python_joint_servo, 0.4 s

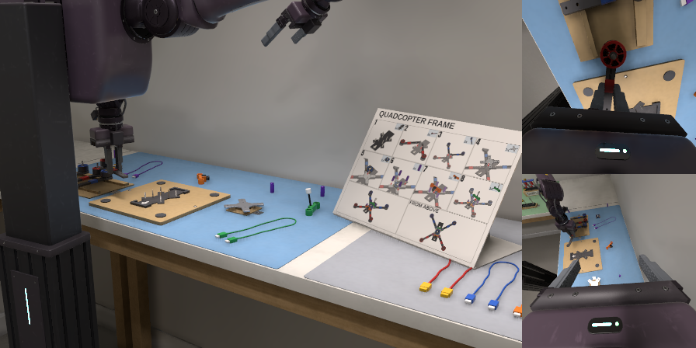R joints 1 103 11 107 -53 54 -121, 463 -284 442, 21 75 -63, 97 -25 2, 110. L joints 75 49 -106 126 -72 -25 49, 301 163 84, 0 0 -100, 90 -44 0, 15. Torso joints 871. Base. Camera -895 -925 494, 86 44 -26, 46 -89 -1
right.servo_j([0.018, 1.801, 0.198, 1.870, -0.922, 0.937, -2.111])
right.gripper.move(0.110)
left.servo_j([1.303, 0.857, -1.858, 2.202, -1.263, -0.435, 0.850])
left.gripper.move(0.015)
torso.move(0.871)
base.move(0.000, 0.000, 0.000)

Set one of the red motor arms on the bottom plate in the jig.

right.servo_j([0.019, 1.802, 0.199, 1.870, -0.922, 0.938, -2.111])
left.servo_j([1.369, 0.631, -1.952, 2.206, -1.256, -0.431, 1.832])
left.gripper.move(0.000)
